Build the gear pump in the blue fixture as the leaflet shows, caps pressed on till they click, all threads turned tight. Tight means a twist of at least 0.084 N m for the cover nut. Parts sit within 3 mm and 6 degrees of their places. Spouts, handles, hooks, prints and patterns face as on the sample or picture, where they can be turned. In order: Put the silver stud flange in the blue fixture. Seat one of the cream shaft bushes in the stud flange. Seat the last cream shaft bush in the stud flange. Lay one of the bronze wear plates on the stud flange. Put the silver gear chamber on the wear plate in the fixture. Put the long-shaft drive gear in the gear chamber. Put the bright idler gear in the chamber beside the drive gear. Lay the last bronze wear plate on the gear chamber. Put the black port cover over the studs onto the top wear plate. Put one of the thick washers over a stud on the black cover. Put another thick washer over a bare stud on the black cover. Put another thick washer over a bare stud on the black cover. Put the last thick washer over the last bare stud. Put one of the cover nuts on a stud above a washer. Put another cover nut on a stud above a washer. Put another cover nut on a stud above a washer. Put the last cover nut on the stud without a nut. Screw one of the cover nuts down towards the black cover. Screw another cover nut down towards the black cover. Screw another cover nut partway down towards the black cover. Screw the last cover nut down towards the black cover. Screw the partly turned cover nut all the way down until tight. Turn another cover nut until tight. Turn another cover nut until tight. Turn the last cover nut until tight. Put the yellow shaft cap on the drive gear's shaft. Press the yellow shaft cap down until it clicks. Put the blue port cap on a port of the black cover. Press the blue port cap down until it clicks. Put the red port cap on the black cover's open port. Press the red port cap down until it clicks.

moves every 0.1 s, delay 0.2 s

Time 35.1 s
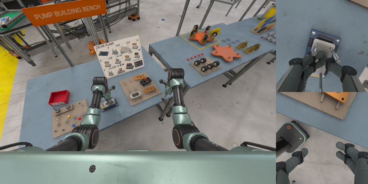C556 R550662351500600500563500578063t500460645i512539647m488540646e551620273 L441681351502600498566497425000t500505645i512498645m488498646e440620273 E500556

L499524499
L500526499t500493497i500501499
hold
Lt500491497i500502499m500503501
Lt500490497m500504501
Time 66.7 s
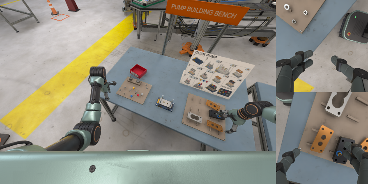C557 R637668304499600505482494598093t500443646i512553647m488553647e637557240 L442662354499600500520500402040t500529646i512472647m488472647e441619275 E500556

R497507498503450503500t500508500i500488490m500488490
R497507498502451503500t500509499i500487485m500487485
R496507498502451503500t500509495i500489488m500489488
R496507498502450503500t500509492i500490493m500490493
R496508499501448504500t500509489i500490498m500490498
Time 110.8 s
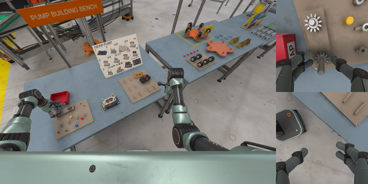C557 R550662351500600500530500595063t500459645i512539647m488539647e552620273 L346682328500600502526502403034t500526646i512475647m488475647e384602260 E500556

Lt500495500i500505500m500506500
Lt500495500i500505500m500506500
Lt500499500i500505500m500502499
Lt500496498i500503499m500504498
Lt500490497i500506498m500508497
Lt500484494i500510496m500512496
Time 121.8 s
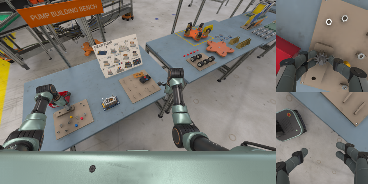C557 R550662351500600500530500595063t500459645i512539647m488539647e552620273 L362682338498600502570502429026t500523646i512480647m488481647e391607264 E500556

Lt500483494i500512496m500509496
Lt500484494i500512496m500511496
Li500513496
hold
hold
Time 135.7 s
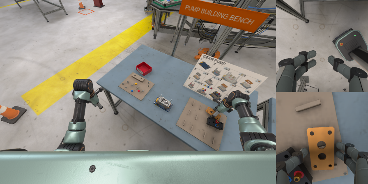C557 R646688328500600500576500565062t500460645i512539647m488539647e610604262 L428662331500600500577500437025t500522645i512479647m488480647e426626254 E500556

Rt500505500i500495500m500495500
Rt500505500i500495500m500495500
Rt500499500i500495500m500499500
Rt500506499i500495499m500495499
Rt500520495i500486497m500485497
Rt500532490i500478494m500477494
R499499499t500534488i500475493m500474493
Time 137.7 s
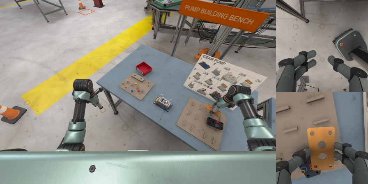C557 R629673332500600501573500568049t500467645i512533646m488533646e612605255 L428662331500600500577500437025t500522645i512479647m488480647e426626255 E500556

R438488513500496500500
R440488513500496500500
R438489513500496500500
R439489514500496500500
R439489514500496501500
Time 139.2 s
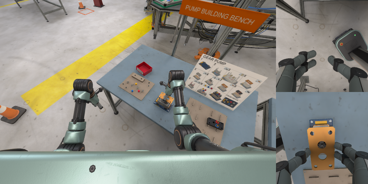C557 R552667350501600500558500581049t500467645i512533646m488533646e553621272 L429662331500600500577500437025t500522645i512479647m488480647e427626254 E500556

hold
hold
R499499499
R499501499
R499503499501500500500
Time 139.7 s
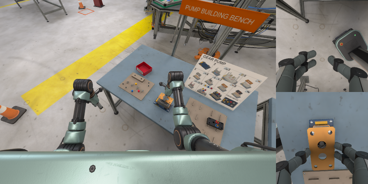C557 R552668350500600500558500581049t500467645i512533646m488533646e553621271 L428662331500600500577500437025t500522645i512479647m488480647e427626254 E500556

R500505499
R500505499
R500505499
R500504499
R500505499
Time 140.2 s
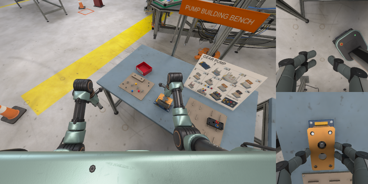C557 R551670351500600501558499581049t500467645i512533646m488533646e552621271 L428662331500600500577500437025t500522645i512479647m488480647e426626254 E500556

R500504499
R500503499
hold
hold
hold
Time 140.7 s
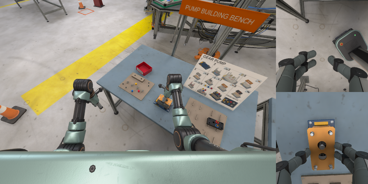C557 R551673350500600501558499581049t500467645i512533646m488533646e553621270 L428662331500600500577500437025t500522645i512479647m488480647e426626254 E500556

R501499499
R501502499
R501504499
R500505498
R500504499
R500504499
R500504499
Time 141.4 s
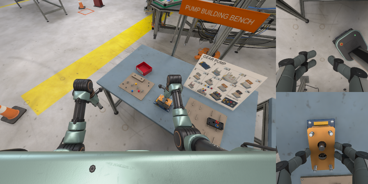C557 R552675350500600501558499581049t500467645i512533646m488533646e553621270 L428662331500600500577500437025t500522645i512479647m488480647e426626254 E500556

R500505499
R500505499
R501504499
R501504499t500530489i500475493m500475493
R500503498t500514497i500488498m500488498
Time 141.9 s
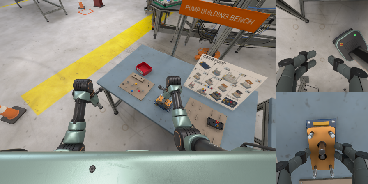C557 R551678351500600501558499581049t500467645i512533646m488533646e553621270 L428662331500600500577500437025t500522645i512479647m488480647e427626254 E500556

Rt500499500i500501500m500501500
R500499499t500498500i500502500m500502500
Rt500498500i500503500m500503500
Rt500497500i500503500m500503500
Rt500495500i500504500m500504500
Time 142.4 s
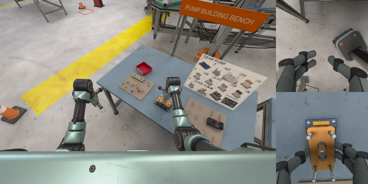C557 R552679351500600501558499581055t500464645i512536647m488536647e553621270 L428662331500600500577500437025t500522645i512479647m488480647e427626254 E500556

hold
hold
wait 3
R500493499
R500485499
R500473499
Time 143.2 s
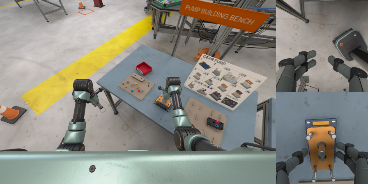C557 R552678350500600501558499581062t500460645i512539647m488539647e553621270 L428662331500600500577500437025t500522645i512479647m488480647e427626254 E500556

R503465497
R516467491500499500500
R532477483499498500500
R548489476499498500500
R556497473499498500500
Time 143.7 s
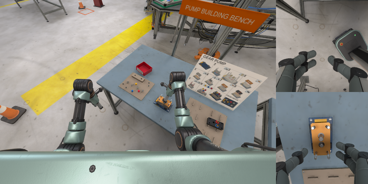C557 R558665347500600501557499582062t500460645i512539647m488539647e558622269 L429662331500600500577500437025t500522645i512479647m488480647e427626254 E500556

R560503470499497500500
R558506471500497501500
R557508472500497500500
R557509471500498500500
R556509472500498500500
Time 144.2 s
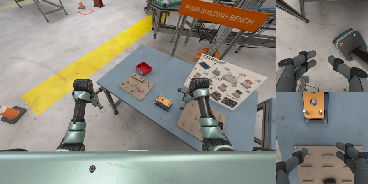C557 R586666334500600500553500585062t500460645i512539647m488539647e588621255 L428662331500600500577500437025t500522645i512479647m488480647e426626254 E500556

R557509471500497500500
R558509471500497500500
R556509471500497500500
R556509471500498500500
R555508472500498500500
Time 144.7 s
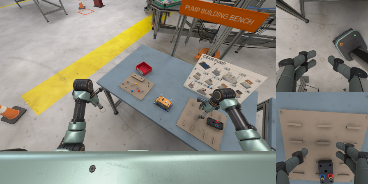C557 R618672318500600500549500587062t500460645i512539647m488539647e614605240 L428662331500600500577500437025t500522645i512479647m488480647e426626255 E500556

R550507475500498500500
R542507479500498500500
R527509485
R512509492
R503506497
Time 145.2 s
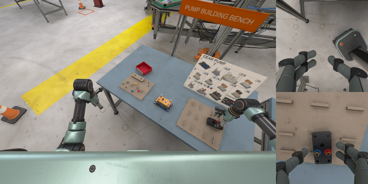C557 R639676309499600500546500589062t500460645i512539647m488539647e625590235 L428662331500600500577500437025t500522645i512479647m488480647e426626255 E500556

hold
hold
hold
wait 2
R498499498
hold
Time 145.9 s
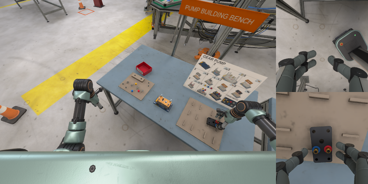C557 R640678308500600500546500589062t500460645i512539647m488539647e625592235 L428662331500600500577500437025t500522645i512479647m488480647e426626255 E500556

hold
hold
R499502499501499500500
R499507500
R499513499
R500514499
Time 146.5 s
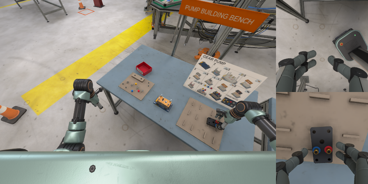C557 R639680308500600501546500589062t500460645i512539647m488539647e624593235 L428662331500600500577500437025t500522645i512479647m488480647e426626255 E500556

R500513500
R499510500
R499505499500500499500
hold
hold
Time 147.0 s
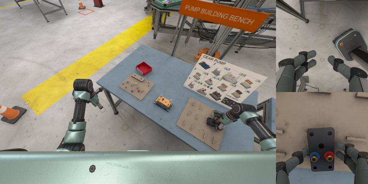C557 R640686308500600500546500589062t500460645i512539647m488539647e620598236 L428662331500600500577500437025t500522645i512479647m488480647e426626255 E500556

Rt500504500i500496500m500496500
Rt500505500i500495500m500495500
Ri500495500m500495500
Rt500505500i500495500m500495500
Rt500504500i500495500m500495500
Rt500501500i500499500m500499500
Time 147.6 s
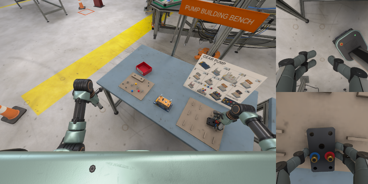C557 R640686308500600500545500589053t500465645i512534647m488534647e620598236 L428662331500600500577500437025t500522645i512479647m488480647e426626255 E500556

Rt500513498i500490498m500491498
Rt500525492i500481495m500481495
Rt500534488i500474493m500474493
Ri500474493
Rt500533488i500473492m500473492
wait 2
R499491499
R497485500
R489481504
R477480510500501500500
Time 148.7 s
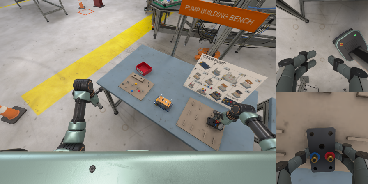C557 R639684308500600500545500589049t500467645i512533646m488533646e621596235 L428662331500600500577500437025t500522645i512479647m488480647e426626255 E500556

R461481517500502500500
R449483523500503500500
R442484527500503500500
R440484529500503500500
R438483529
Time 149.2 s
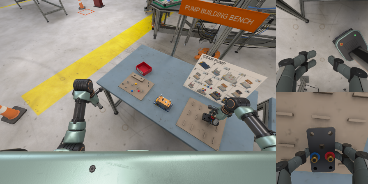C557 R620676317500600500548500587049t500467645i512533646m488533646e616603239 L428662331500600500577500437025t500522645i512479647m488480647e426626255 E500556

R440484528500503500500
R439483528500503500500
R439484528500503500500
R439484527500502500500
R440486527500503500500
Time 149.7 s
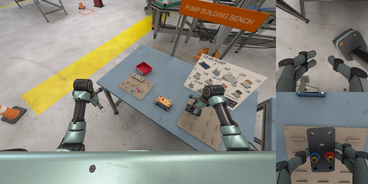C557 R589668332500600500553500585049t500467645i512533646m488533646e590620253 L428662331500600500577500437025t500522645i512479647m488480647e426626254 E500556

R439488528501503500500
R440490528501503500500
R445492525
R454495521500502500500
R469502514
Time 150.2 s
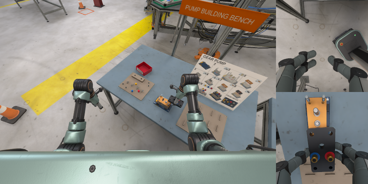C557 R562663345500600500557499582049t500467645i512533646m488533646e560622268 L428662331500600500577500437025t500522645i512479647m488480647e427626254 E500556

R485507506
R496507500
hold
hold
R501498499
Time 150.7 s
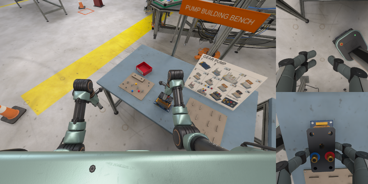C557 R551665350501600500558500582049t500467645i512533646m488533646e552621272 L428662331500600500577500437025t500522645i512479647m488480647e427626254 E500556

hold
hold
R501499499
R502498499
hold
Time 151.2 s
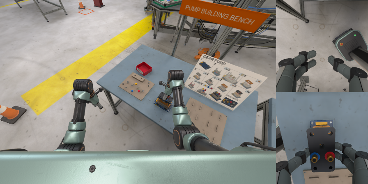C557 R551665351501600500558500582049t500467645i512533646m488533646e552621272 L428662331500600500577500437025t500522645i512479647m488480647e427626254 E500556

hold
hold
R500499499
R500501499
R500503499500501500500
R499504498
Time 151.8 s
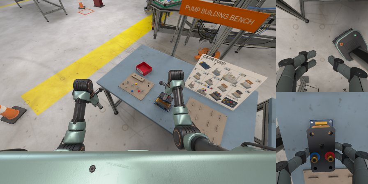C557 R552666351500600500558500582049t500467645i512533646m488533646e552621272 L428662331500600500577500437025t500522645i512479647m488480647e427626254 E500556

R500505499
R500505499501500500500
R500504499
R500504498
R500504499
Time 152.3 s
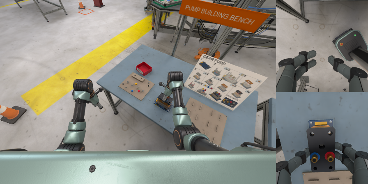C557 R551669351501600501558499581049t500467645i512533646m488533646e552621271 L428662331500600500577500437025t500522645i512479647m488480647e426626254 E500556

R500503499
R500501499
hold
hold
hold
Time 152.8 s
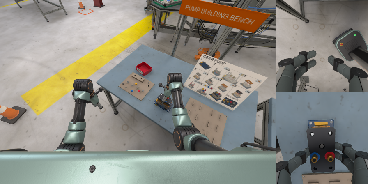C557 R551671351501600501558499581049t500467645i512533646m488533646e552621271 L428662331500600500577500437025t500522645i512479647m488480647e426626254 E500556

R501499499
R501501499
R500504499
R500505499
R500505499
R500504499
R500504499
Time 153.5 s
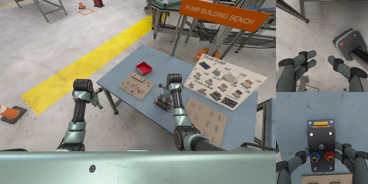C557 R551673351501600501558499581049t500467645i512533646m488533646e553621270 L428662331500600500577500437025t500522645i512479647m488480647e426626254 E500556

R500504499
R500504499t500524493i500480496m500481496
Rt500507498i500494499m500494499
Rt500499500i500501500m500501500
Rt500498500i500502500m500502500
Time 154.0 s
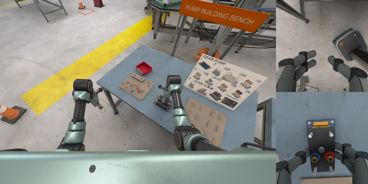C557 R551676351501600501558499581049t500467645i512533646m488533646e553621270 L428662331500600500577500437025t500522645i512479647m488480647e426626254 E500556

Rt500497500i500503500m500503500
Rt500496500i500504500m500504500
Rt500495500i500504500m500504500
Rt500497500
hold
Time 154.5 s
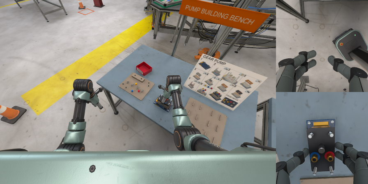C557 R551676351501600501558499581059t500461645i512538647m488538646e553621271 L428662331500600500577500437025t500522645i512479647m488480647e427626254 E500556

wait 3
R501493499
R501486499t500496500i500504500m500504500
R500474499
R500467498t500497501
R500470499
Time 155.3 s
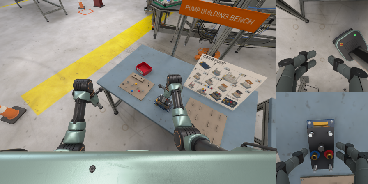C557 R552672351501600501558499581065t500458645i512541647m488541646e553621271 L428662331500600500577500437025t500522645i512479647m488480647e427626254 E500556

R500480499
R500491499499500501500
hold
hold
hold
